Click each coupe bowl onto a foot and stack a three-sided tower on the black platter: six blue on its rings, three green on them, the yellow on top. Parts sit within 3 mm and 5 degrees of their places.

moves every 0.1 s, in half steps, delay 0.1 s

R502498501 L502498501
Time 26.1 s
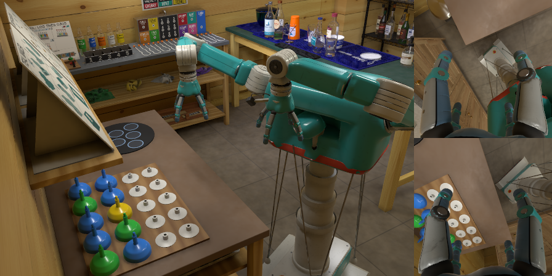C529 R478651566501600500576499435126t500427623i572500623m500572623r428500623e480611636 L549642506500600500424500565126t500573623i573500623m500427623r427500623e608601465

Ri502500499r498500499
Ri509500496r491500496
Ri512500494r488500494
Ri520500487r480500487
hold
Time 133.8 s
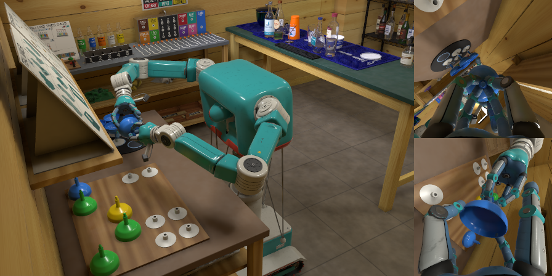C529 R416665568518554418425454453076t500453623i586500617m500542623r412500615e413647682 L426666557426527562436502423009t500513623i513500623m500490623r490500623e526669487

Ri495500503r506500503 Lt500497499i496501498m501503499r502501499
Rr506500503 Lt500501500i501500500m500499500r499500500
Lt500502500i502500500m500498500r498500500
Ri498500501r504500502 Lt500503500i503500500m500497500r497500500
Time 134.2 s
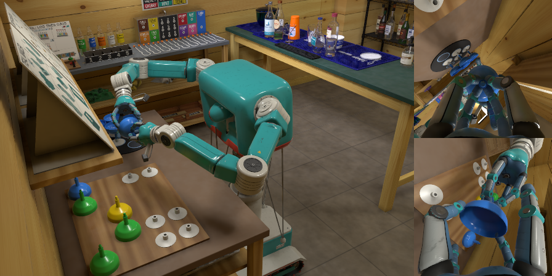C529 R416665568518554418425454453076t500453623i581500620m500542623r421500620e413647682 L426666557426527562436502423012t500515624i515500624m500489623r489500623e526669487

Lm500497500r497500500
hold
Ri498500501r502500501
Lt500502499i502500499m500495500r495500500
R501496504 L505498497t500508499i507500499m500489499r489500500e505492497
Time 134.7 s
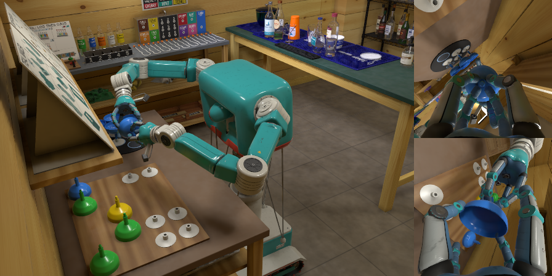C529 R416665568518554418425454453076t500452623i580500620m500542623r424500622e413647682 L426666557426527562436502423017t500517624i518500624m500486623r487500623e526669487

R498496508 L509498490m500490500
R497496512501496502500 L519496478t500505500
R498498514501490504500 L530496463498500499500
R503502509503478509500 L543494448488498498500
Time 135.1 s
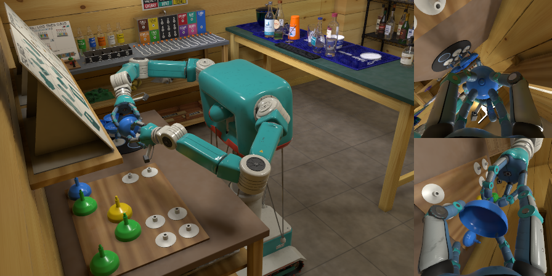C529 R416665569519555418426453452076t500452623i579500621m500542623r425500622e413647683 L428666554426527562436502423034t500524623i524500623m500477623r477500623e529668486

R509506505508464515500e500512473 L550490438476496497500
R518514495510450522500e502508451 L550488429460494494500
R522518488512442529500e507498429 L544492430444494492500
R527518487514440536500e512486424 L523496438435496493500
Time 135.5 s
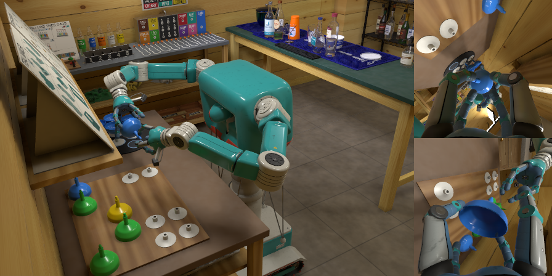C529 R418667570533562428447450432076t500452623i579500621m500542623r425500622e413650678 L437665540425539553439489422036t500525623i525500623m500476623r476500623e542661482

R529520486515442542500e517476428 L498502451431498494500
R529522486515448546500 L466510467428502495500
R529520486514452550500 L441514482430508498500
R531520486513456556500 L423518492430512498500
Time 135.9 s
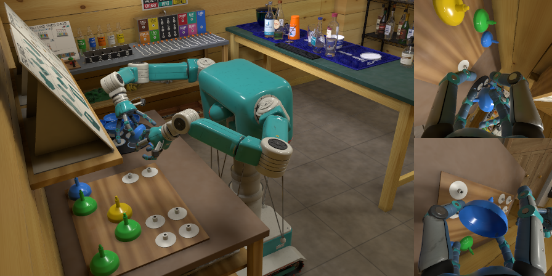C529 R424672568538580453497451413076t500452623i579500621m500542623r425500622e416645662 L437667529426562525439453436036t500525623i525500623m500476623r476500623e539650483

R531520488510462559500 L415518498432518498500
R530522490509466561500 L415518500433524501500
R527524493506470562500 L415520500435530502500
R520528496504476564500e518466480 L415522498439534501500
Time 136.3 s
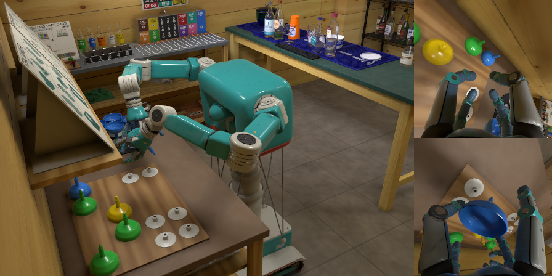C529 R429678565510595470543468415076t500452623i578500621m500542623r425500622e421638652 L418672527428569500433430477036t500525623i525500623m500476623r476500623e519649490

R513530498501480561500e520464483 L415522500442538499500
R508526500500484550500e515478484 L415522498444542500500
R506518502499488537500e510490486 L416520496448542499500
R504510501500494521500e507494492 L426518497457538498500
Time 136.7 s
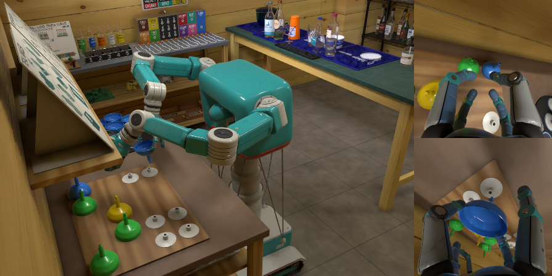C529 R431685564472591471564495423076t500452623i578500621m500542623r425500622e425631648 L399677526426567490434431530036t500525623i525500623m500476623r476500623e504649499

R502504501500498508500e504498495 L440516499465534498500
R502498501499498504500 L461508499477524499500
L479502500487512500500
L493500502
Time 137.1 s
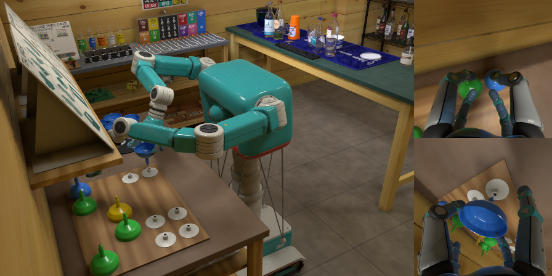C529 R431687564463588470567502426076t500452623i578500621m500542623r425500622e425630647 L385681525425565490444445562036t500525623i525500623m500476623r476500623e495649507

L499498502
hold
L502498501500500500500
hold
R502498501
L502496501
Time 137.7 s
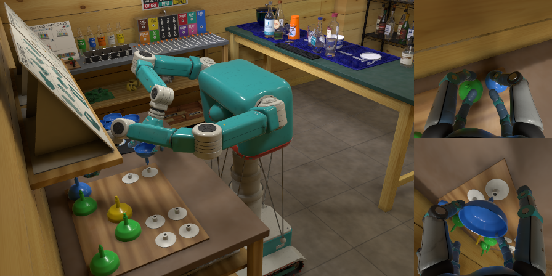C529 R431686564463588469567502426076t500452623i578500621m500542623r425500622e425630647 L384682525424565490446446564036t500525623i525500623m500476623r476500623e494650508

R504504501
R506510502502500499500
R504516499
R504518499501500498500
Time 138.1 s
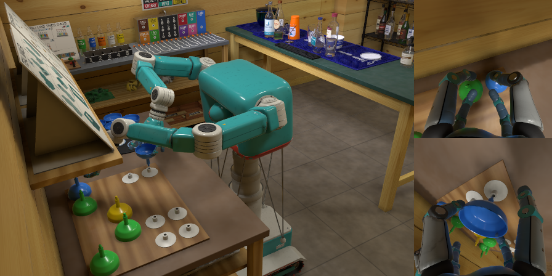C529 R431688564464589470567502426076t500452623i578500621m500542623r425500622e425631647 L384681525424565490446446564036t500525623i525500623m500476623r476500623e494650508

R502516501
R501512502
hold
R502500501
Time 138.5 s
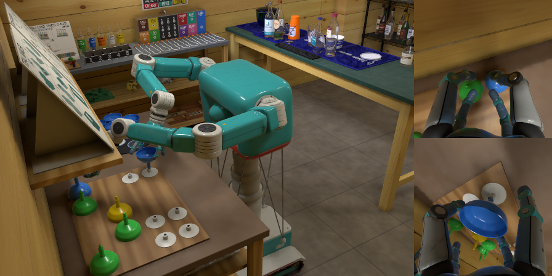C529 R432692564465589470567502426076t500452623i578500621m500542623r425500622e425634646 L384681525424565490446446564036t500525623i525500623m500476623r476500623e494650508

hold
hold
R502498501t500507499i499500500m500488498
R502502501t500502500m500496500
R502502501500502500500t500499500i501500500m500501500
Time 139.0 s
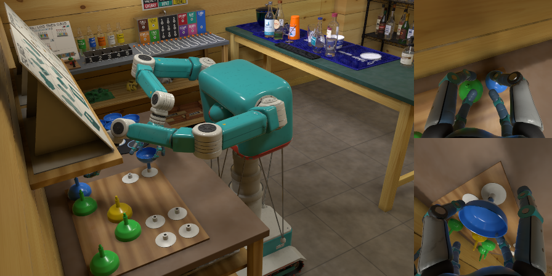C529 R432693564465589470567502426077t500452623i578500621m500542623r425500622e425634646 L384681525424565490446446564036t500525623i525500623m500476623r476500623e494649508

R501498502t500498500i501500500m500502500
R499494504498500501500t500498501m500503500
R497490503t500497501m500504500
R496478505t500491501i508500495m500513500r490500495
